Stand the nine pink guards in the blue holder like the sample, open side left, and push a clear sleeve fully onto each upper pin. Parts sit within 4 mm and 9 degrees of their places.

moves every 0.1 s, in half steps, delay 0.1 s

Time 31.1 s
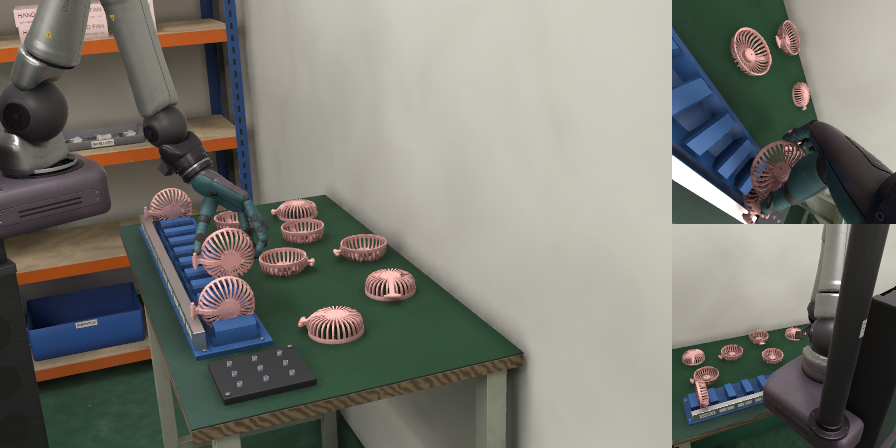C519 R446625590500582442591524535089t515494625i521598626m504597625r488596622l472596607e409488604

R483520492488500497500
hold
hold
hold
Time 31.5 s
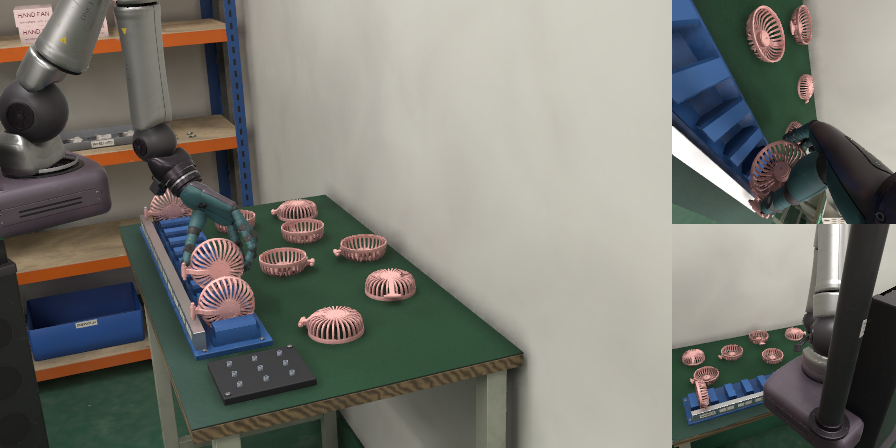C519 R443629588502575434591525532089t515494625i521598626m504597625r488596622l472596607e418493607

hold
hold
hold
R500502498
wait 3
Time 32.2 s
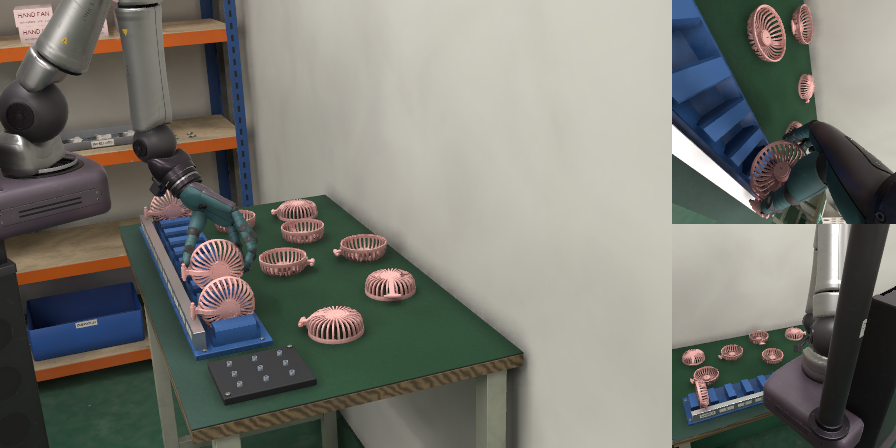C519 R443629588502575434591525532089t515494625i521598626m504597625r488596622l472596607e418493607

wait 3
R498518502498500498500t500510502i499495501
R496536502
R496550502498498496500
R498552502
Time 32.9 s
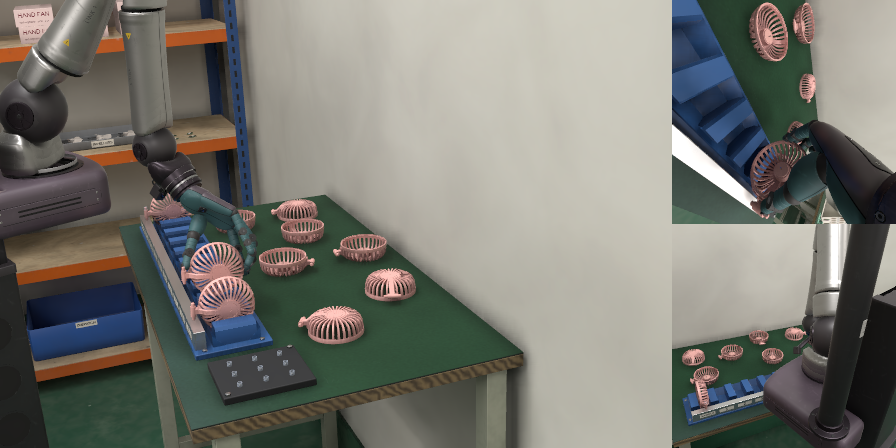C519 R443631588503575433591525532089t515493625i521598626m504596625r488596622l472596607e422496607

R498544500
R498534500e541544490
R498520500e523528492
R498510500e513514493
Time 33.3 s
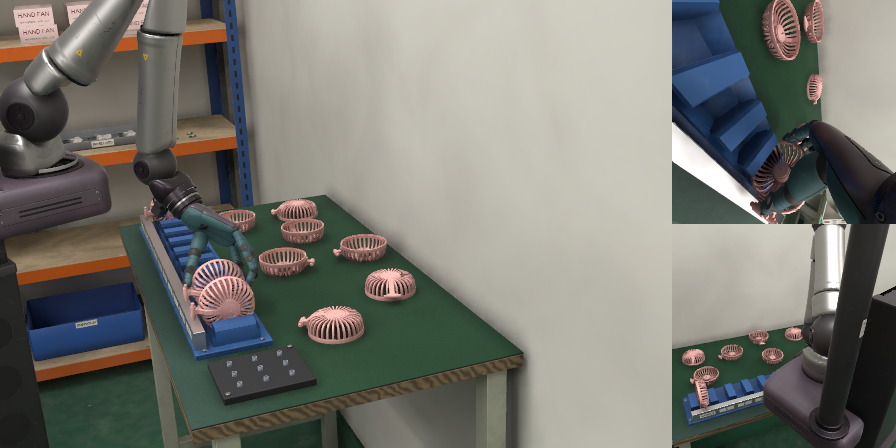C519 R443639588504574433592524532089t515493625i520598627m504596625r488596622l472596607e432505605

Re504506498
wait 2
Rt501505501i500498500m500499500
Rt501500500i500501500m500499500
Rt500498500i500502500m500502500r500502500l500502499
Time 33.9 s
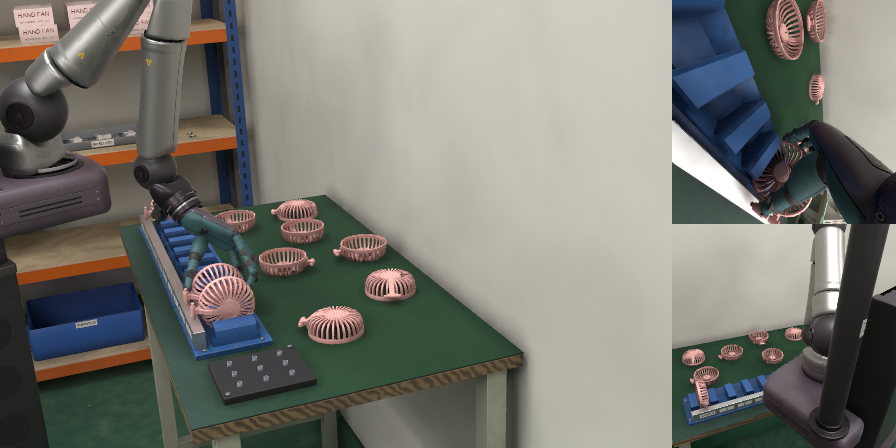C519 R443640588504574433592524532090t515492624i520598627m504596625r488596622l472596607e433507605

Rt500497499m500505500r500505500l500504498
Rm500505500r500505500
hold
hold
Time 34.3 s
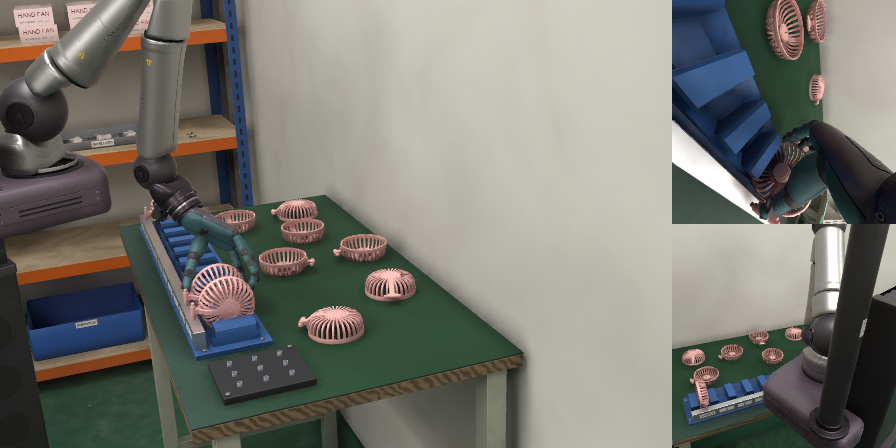C519 R443640588504574433592524532095t515489623i520598626m504601625r487601622l472599605e433507605

Ri500502499m500501500
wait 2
Ri500503499
Ri500504499
hold
Ri500504499
Rt500499500m500505500r500506500l499506497
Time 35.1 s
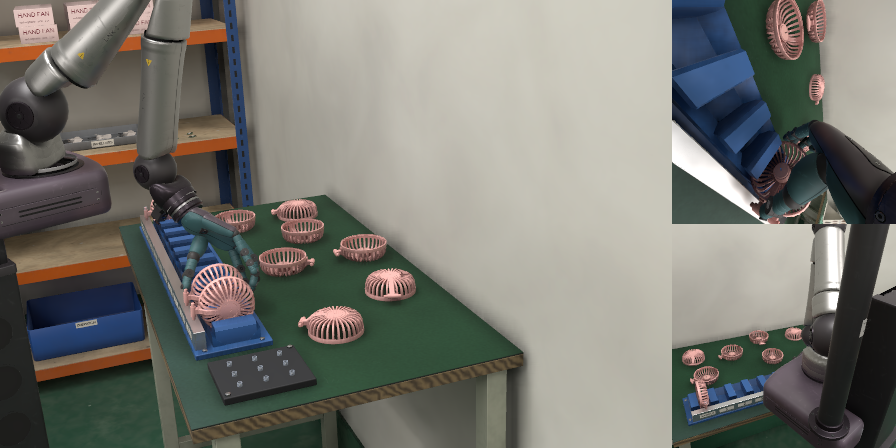C519 R443640588504574433592524532096t515489623i520601626m504602625r487601622l472599605e433507605

Ri500503499l500506497
hold
Ri501503499
hold
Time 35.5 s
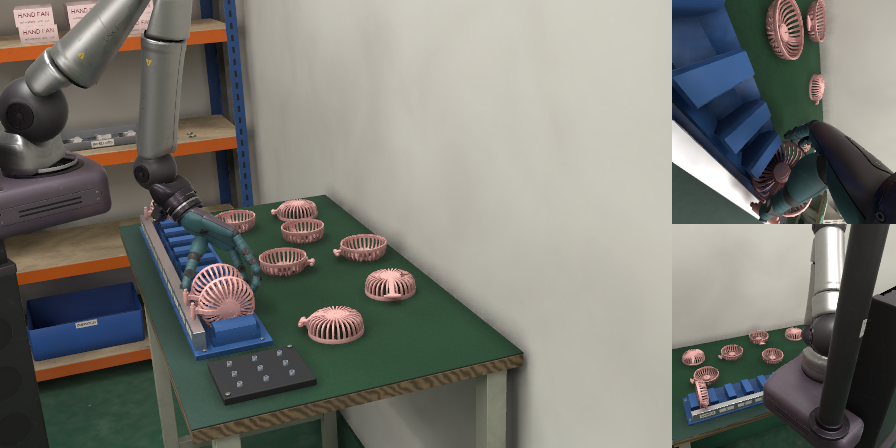C519 R443640588504574433592524532096t515488623i521603625m504607625r487607622l472604602e433507605

hold
Ri500502499
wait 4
R498498500
hold
hold
R498472500
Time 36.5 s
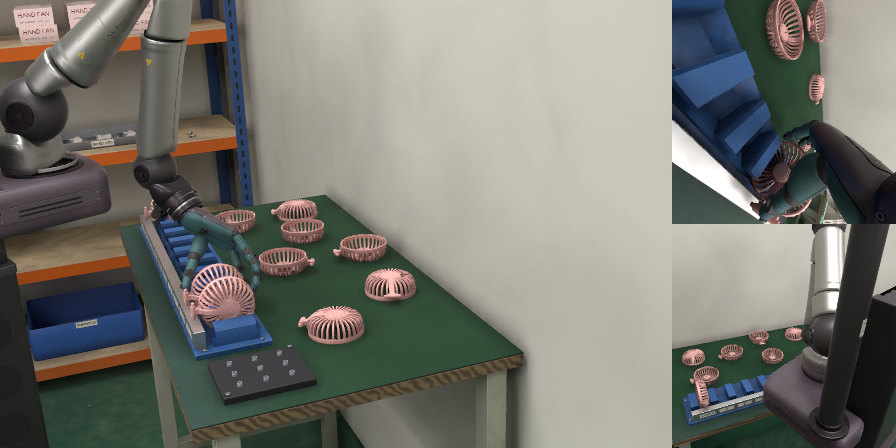C519 R443640588504574433592524532096t515488623i521601626m504607625r487607622l472605602e433507605

R500446504
R511422531497502494500
R521416565495504489500e413422565
R536432602494506483500e439450586
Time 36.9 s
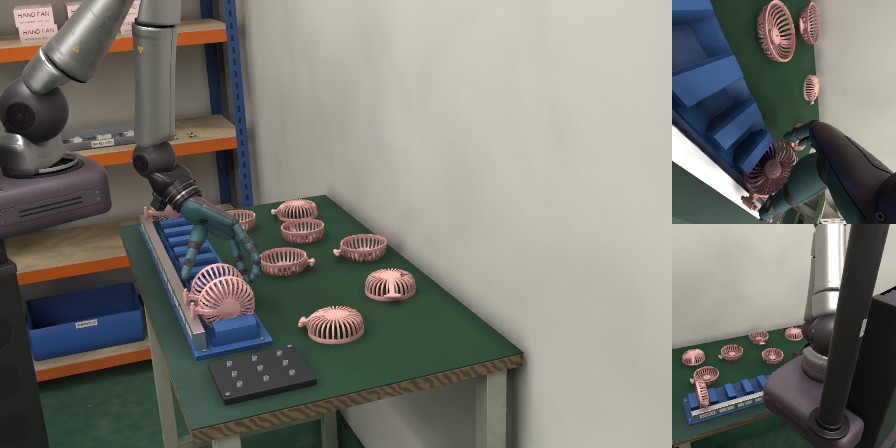C519 R443634589505574433592523532096t515488623i521601626m504607625r487607622l472605602e426500607

R545456629494508479500e470484597
R549480644492508477500e505516605
R551498652492508477500
R551512652490508477500
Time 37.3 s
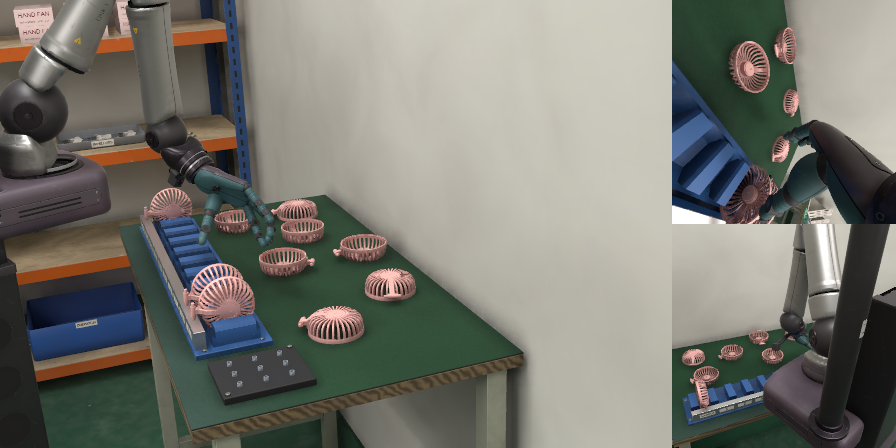C519 R450625607510571430595514528096t515488623i521601626m504607625r487607622l472605602e419495622

R551522652490508477500
R551534648490508477500
R548544642490508479500
R537550612492506483500
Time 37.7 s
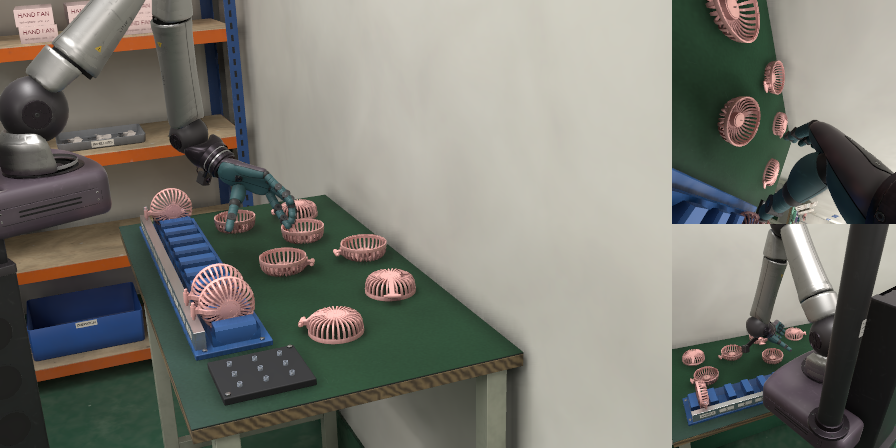C519 R459627632516566426597503523096t515488623i521601626m504607625r487607622l472605602e425505640

R526550581495504487500e527582565
R514536544e518556538
R506520519
R502508504500500498500
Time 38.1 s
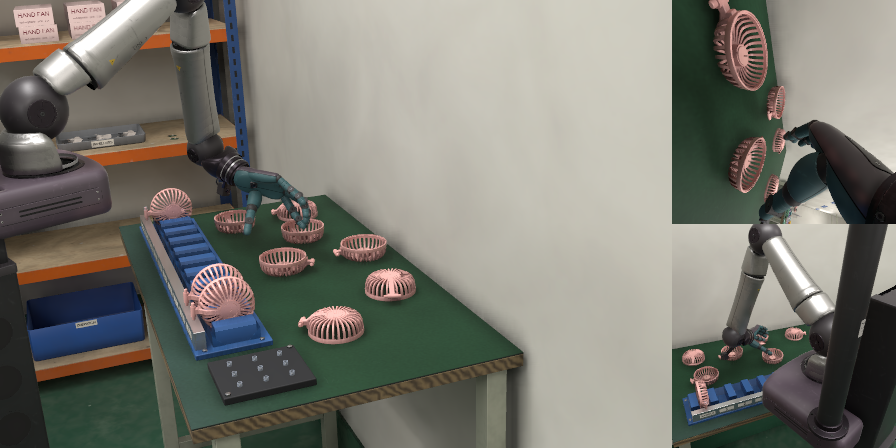C519 R464635648518561423598496520096t515488623i521601626m504607625r487607622l472605602e429518652

hold
hold
hold
hold
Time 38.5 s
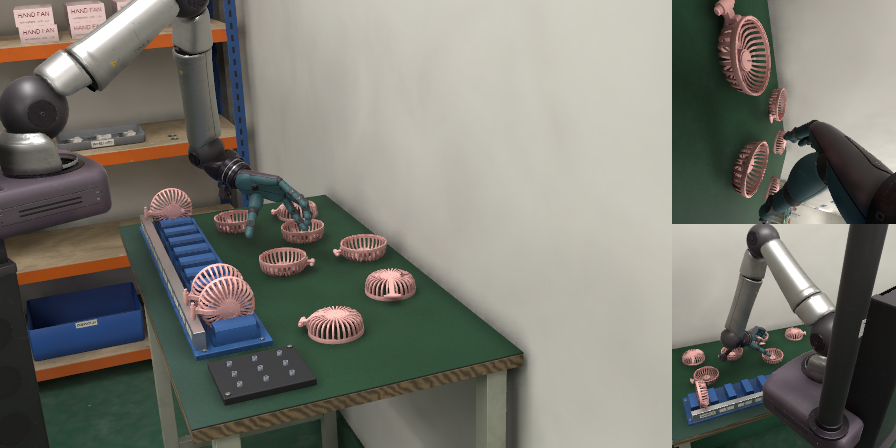C519 R465636648519561423598495520096t515488623i521601626m504607625r487607622l472605602e429519653

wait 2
R503514486
R507530475
R508546465
R508552465502500500500
R507548471
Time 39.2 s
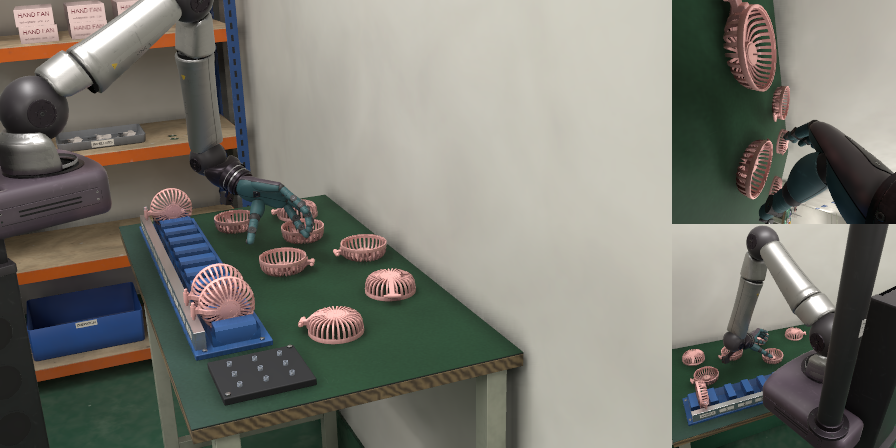C519 R466640646519561423598495520096t515488623i521601626m504607625r487607622l472605602e431522653

R504538478
R501524486
hold
hold
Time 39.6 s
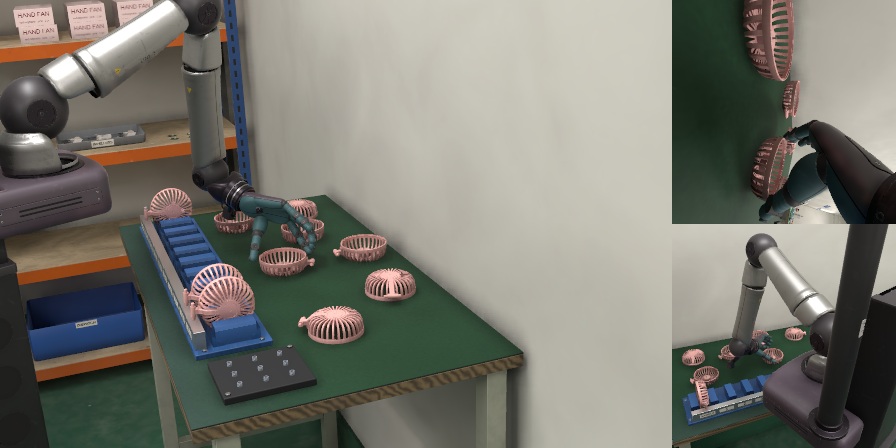C519 R467647642519562424598495520096t515488623i521601626m504607625r487607622l472605602e434528654

hold
hold
Rt500511501i500498500m500488500r500489500l500492504
Ri500498500
Rt500507501i500502499m500495500
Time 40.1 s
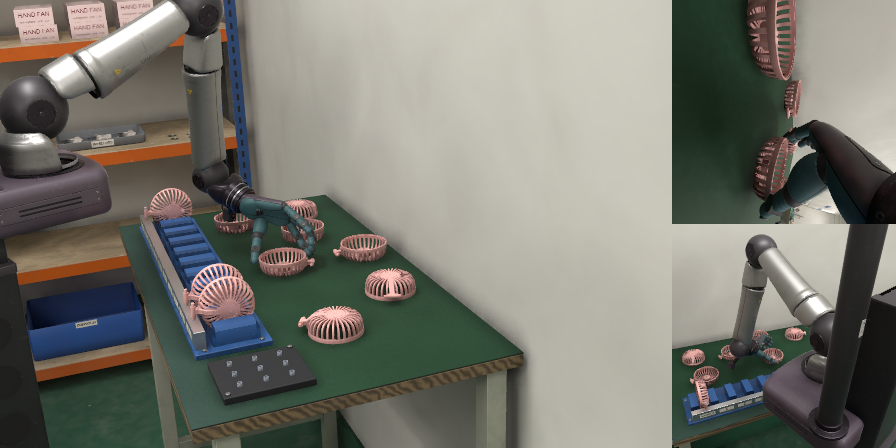C519 R467647642519562424598495520092t515493624i521599626m504601625r487601622l472601604e434528654

Rt500502501m500501500
Rt501507502i500501500m500501500
Rt501513502i500498500m500498500
Rt501516502i500496501m500497500
